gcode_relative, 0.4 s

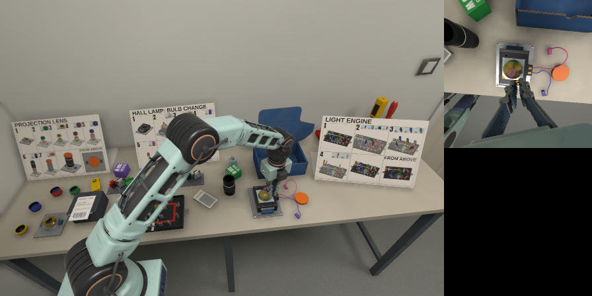R 368 -497 106, 1 1 -100, 35 -94 0, 7. Base. Camera -202 -294 896, 73 -2 -68, -8 -100 -5

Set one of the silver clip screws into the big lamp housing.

G91 G1 X-8.9 Y-3.8 Z-25.8 A-0.5 B0.6 C0.0 S0.0
